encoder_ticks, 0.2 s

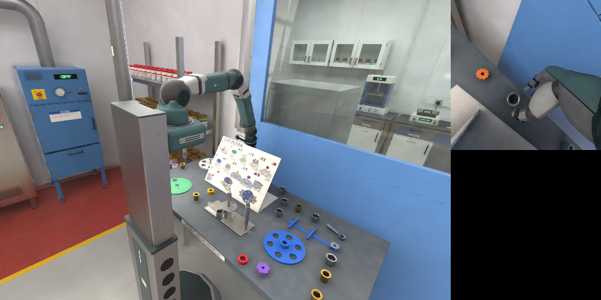R joints -4 77 77 11 0, 616 51 89, -37 -2 -93, 93 6 -37, 34, tips 15 13 124, 15 80 126, 6 44 74. Torso joints 982. Base. Camera -393 -727 729, 65 64 -40, 71 -70 5
2006,2921,2926,2169,2048,34,15,13,124,15,80,126,6,44,74,982,0,0,2048

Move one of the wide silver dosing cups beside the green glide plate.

2007,2954,2901,2157,2048,34,15,13,124,15,80,126,6,44,74,982,0,0,2048
